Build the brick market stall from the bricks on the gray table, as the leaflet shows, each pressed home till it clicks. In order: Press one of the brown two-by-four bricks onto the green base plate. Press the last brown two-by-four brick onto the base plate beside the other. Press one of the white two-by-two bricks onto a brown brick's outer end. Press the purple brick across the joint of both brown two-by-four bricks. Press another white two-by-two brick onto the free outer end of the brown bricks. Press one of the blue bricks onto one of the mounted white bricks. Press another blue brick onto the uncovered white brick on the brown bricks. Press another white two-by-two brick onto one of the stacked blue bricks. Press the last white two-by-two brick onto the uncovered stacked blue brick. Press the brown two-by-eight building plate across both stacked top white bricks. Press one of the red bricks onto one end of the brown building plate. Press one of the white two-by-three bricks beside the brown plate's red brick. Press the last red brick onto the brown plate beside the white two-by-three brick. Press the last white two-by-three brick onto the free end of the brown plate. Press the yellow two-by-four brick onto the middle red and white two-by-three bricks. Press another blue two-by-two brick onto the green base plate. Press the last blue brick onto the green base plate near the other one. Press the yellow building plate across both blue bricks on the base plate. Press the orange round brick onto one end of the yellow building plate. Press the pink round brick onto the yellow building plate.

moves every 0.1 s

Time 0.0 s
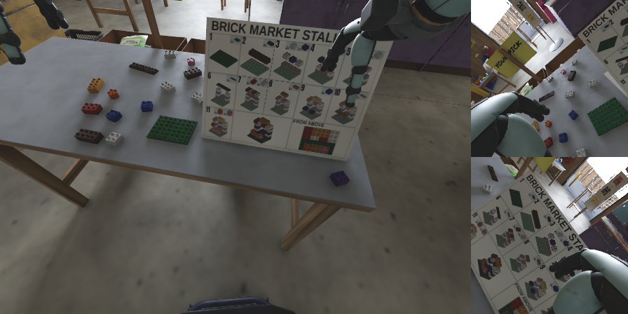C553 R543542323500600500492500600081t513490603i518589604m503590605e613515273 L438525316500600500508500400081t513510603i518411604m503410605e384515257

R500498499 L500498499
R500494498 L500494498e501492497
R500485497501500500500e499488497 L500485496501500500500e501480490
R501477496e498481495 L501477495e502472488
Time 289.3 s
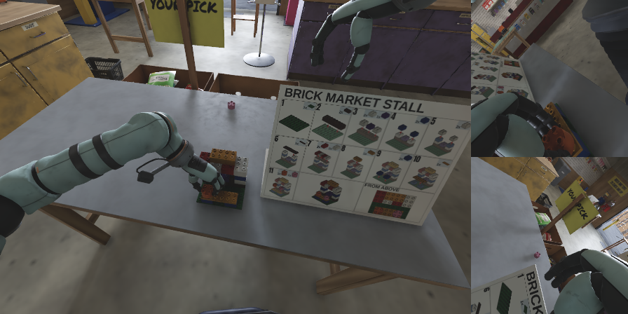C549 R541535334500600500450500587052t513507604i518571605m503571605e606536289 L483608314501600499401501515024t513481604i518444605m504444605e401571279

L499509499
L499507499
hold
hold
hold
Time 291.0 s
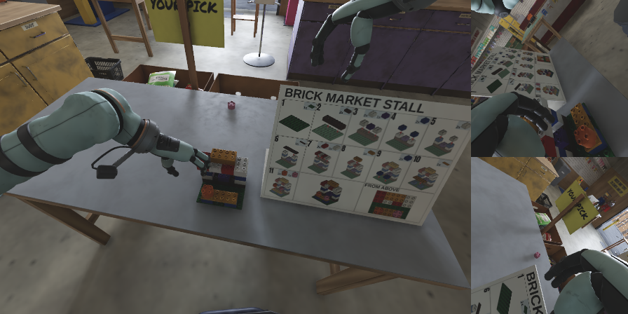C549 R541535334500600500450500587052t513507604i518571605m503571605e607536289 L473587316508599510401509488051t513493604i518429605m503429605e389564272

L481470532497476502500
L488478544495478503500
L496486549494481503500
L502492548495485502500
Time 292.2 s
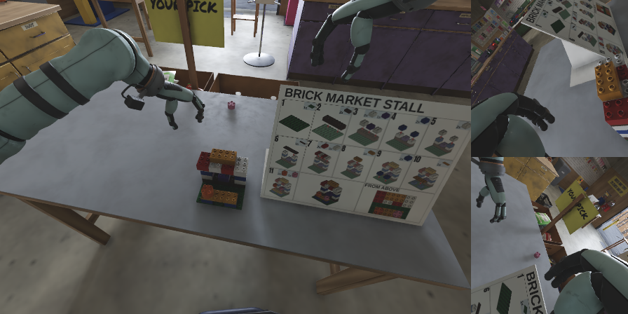C549 R541535334500600500450500587052t513507604i518571605m503571605e606536289 L469578347501600499414500449051t513493604i518429605m503429605e401551284

B508515482
B514526470
B520534459
B525542449
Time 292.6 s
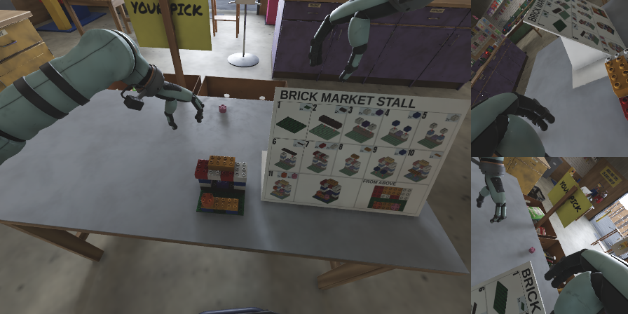C549 R541535335500600500450500587052t513507604i518571605m503571605e606536291 L469578347501600500414500449051t513493604i518429605m503429605e401552281

B529548442
B532551437
B533553434
B533554434
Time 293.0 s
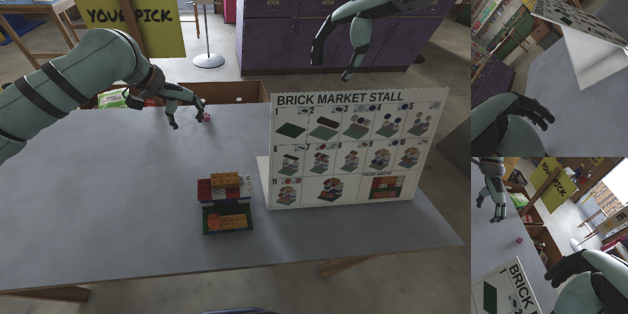C549 R541535334500600500450500587052t513507604i518571605m503571605e607536291 L469578347501600499414500449051t513493604i518429605m503429605e402551280

B531551437
B528547443
B525541450
B520533459
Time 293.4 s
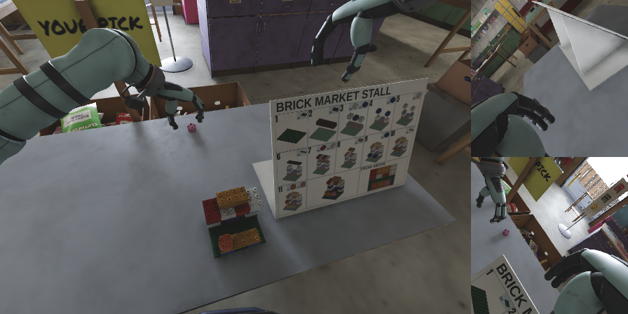C549 R541535334501600500450500587052t513507604i518571605m503571605e608536289 L470578346501600499414500449051t513493604i518429605m503429605e402551284

B514524471
B508514484
hold
hold
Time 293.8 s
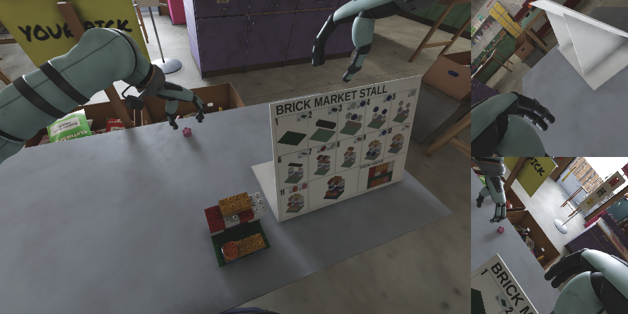C549 R542535334500600500450500587052t513507604i518571605m503571605e607536288 L470578346501600499414500449051t513493604i518429605m503429605e402551283

hold
hold
hold
hold
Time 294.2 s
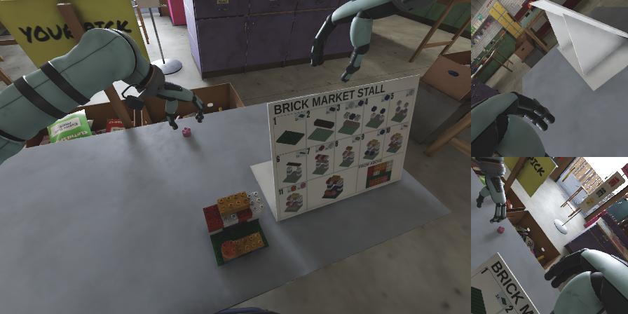C549 R541535334500600500450500587052t513507604i518571605m503571605e606536289 L469578347501600499414500449051t513493604i518429605m503429605e401551284

hold
hold
hold
hold
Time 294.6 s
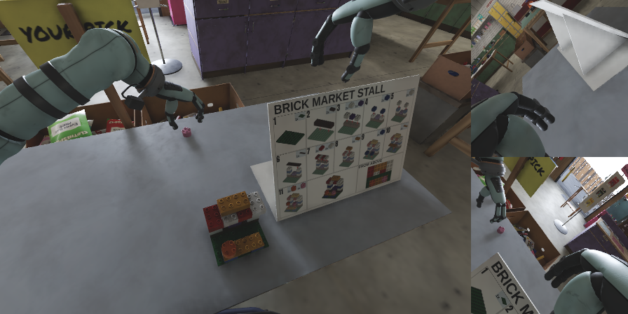C549 R541535334500600500450500587052t513507604i518571605m503571605e606536289 L469578346501600499414500449051t513493604i518429605m503429605e401551284

L496499509500494500500
L491501520500488500500
L488505529500482500500
L486510537500477501500
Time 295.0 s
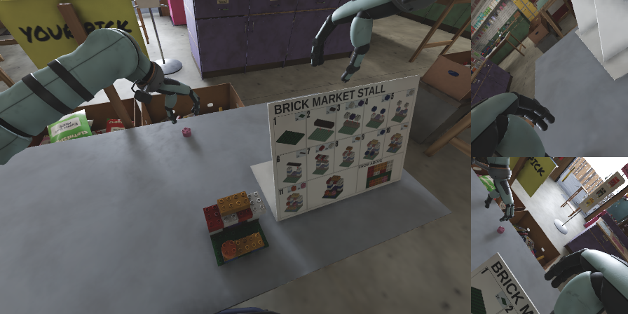C549 R541535334500600500450500587052t513507604i518571605m503571605e606536289 L465580357500600499427499432051t513493604i518429605m503429605e403551285

L484518540501475501500
L484526540501475501500
L486533536501478500500
L488538530502482500500
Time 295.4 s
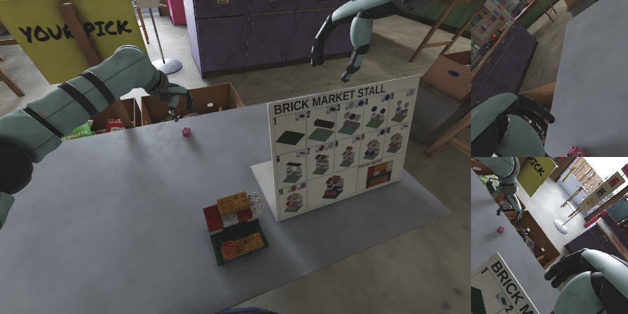C549 R541535334500600500450500587052t513507604i518571605m503571605e606536289 L458593374501600498455499411051t513493604i518429605m503429605e411554289

L491538521502487501500
L494535512502491501500
L497528505501495501500
L499521501
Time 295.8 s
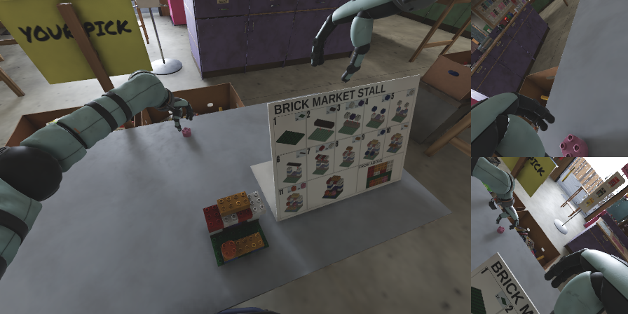C549 R541535334500600500450500587052t513507604i518571605m503571605e606536289 L456608379500600499465499406051t513493604i518429605m503429605e418560291

L500510500501499500500
hold
L500499498
hold
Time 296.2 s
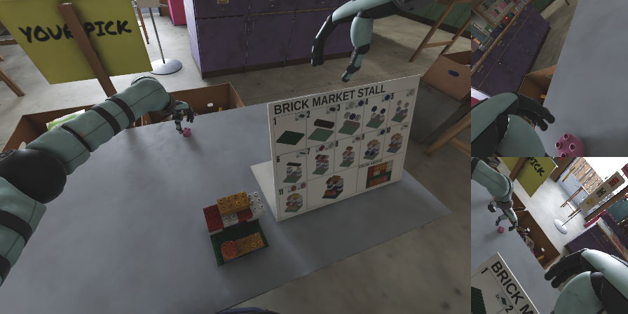C549 R541535334500600500450500587052t513507604i518571605m503571605e606536289 L456610380500600499466499406051t513493604i518429605m503429605e419562291

L499500498t500496500i499504500m500502500
L499507498t500494500i499506500m500505500
L500513498t500494500
L500512498t500495500i500505500m500505500
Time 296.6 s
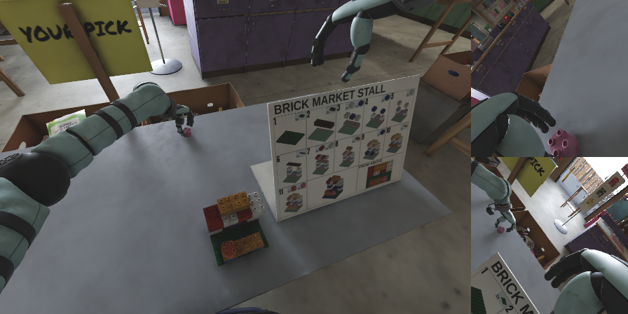C549 R541535334500600500450500587052t513507604i518571605m503571605e606536289 L456614380500600499466499406041t513487604i517435605m503433605e419564290

L499508498t500496500i500505500m500505500
L499503498t500496500m500505500
Lt500497500i500504500m500504500
Lt500496500i500504500m500504500
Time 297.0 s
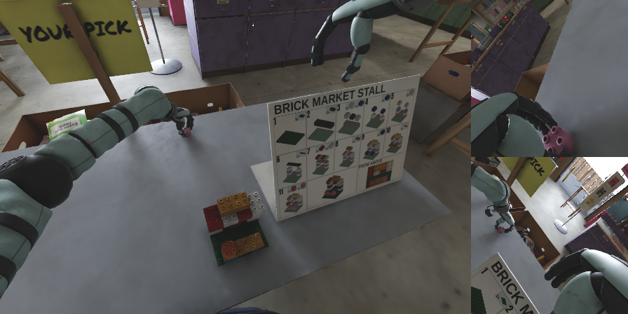C549 R541535334500600500450500587052t513507604i518571605m503571605e606536289 L456616380500600499466499406032t513483604i517439605m503438605e420565290

Li500504500m500504500
Lt500496500i500504500m500504500
Lt500501500i500499500m500504500
Lt500499500i500501500m500499500
Lt500489498i500507498m500502499
L500496499t501479495i500513497m500505498
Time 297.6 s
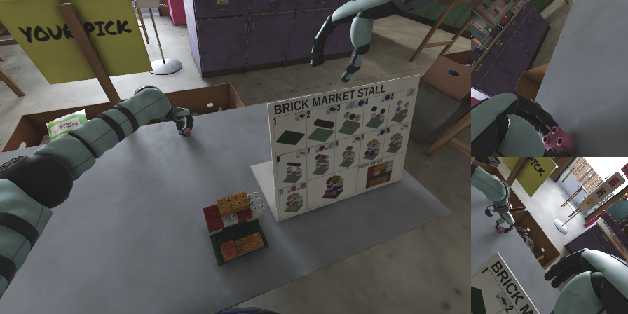C549 R541535334500600500450500587052t513507604i518571605m503571605e606536289 L456616380500600499466499406027t513482604i518442605m503442605e420565290

L499483501m500506498
L498468503t502481495i499513497m500507498
L498454503t502481494i499514496
L499444502t503480494m501507498
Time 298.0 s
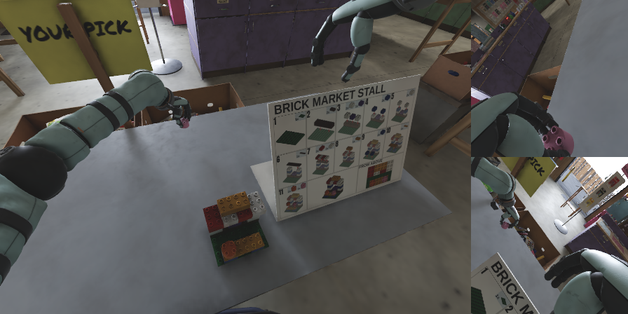C549 R541535334500600500450500587052t513507604i518571605m503571605e606536289 L456604381500600500466500406025t512480604i518443605m503443605e419559291

L503440497499501501500t503479494m501507498e503468505
L507440490i499515496e499467503
L514446478499502501500t502477493i499516495m500508498
L520455467499503502500t503475491i499517494m500509497
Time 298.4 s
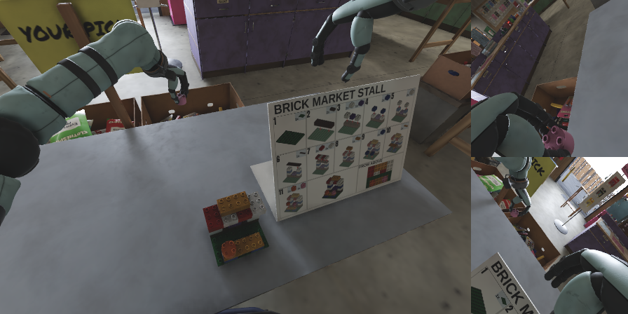C549 R541535334500600500450500587052t513507604i518571605m503571605e606536289 L459578377499600499464498407025t513480604i518443605m503443605e416546292

L526469457499504503500t503474491i499518494
L530481449498505503500
L531489447498507503500
L531493446497509503500
